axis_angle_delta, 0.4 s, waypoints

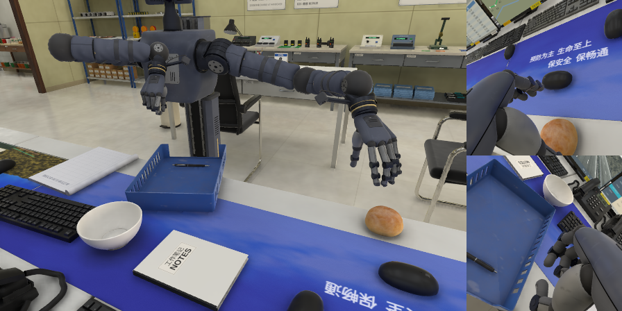R 305 103 192, 0 0 -100, 93 37 0, 9, tips 17 30 106, 18 64 107, 6 43 74, -10 40 66, -21 39 59. L 390 786 153, 10 6 -99, -83 -55 -12, 96, tips 15 12 123, 21 -106 124, 4 -106 125, -13 -107 122, -28 -104 102. Camera 1090 787 510, -80 -41 -44, -44 90 -3

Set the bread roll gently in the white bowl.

right position: 0.0 0.0 0.0; gripper: 0.9; thumb: 0.0 0.0 0.0; index: 0.0 0.0 0.0; middle: 0.0 0.0 0.0; ring: 0.0 0.0 0.0; little: -0.1 0.0 -0.1
left position: 0.6 5.6 -6.2; rotation: 0.17 -0.21 0.96 6.9; middle: 0.0 0.0 0.0
